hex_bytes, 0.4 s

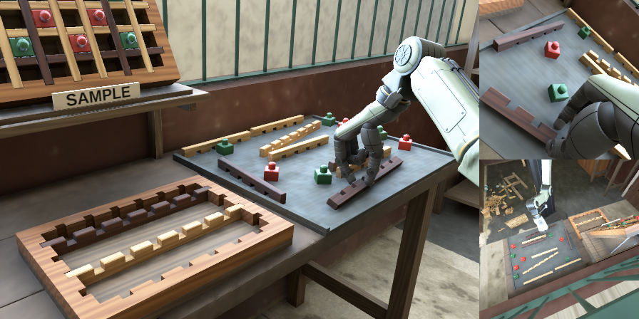R 264 360 813, 16 98 -14, -74 22 64, 7, tips 19 38 149, 21 75 150, 8 52 90, -13 48 80. Base. Camera 393, 1 37 93, 100 -3 0

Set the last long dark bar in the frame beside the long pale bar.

8007EA80D7D880280FEFC800800800800800800800800800800800800800800800
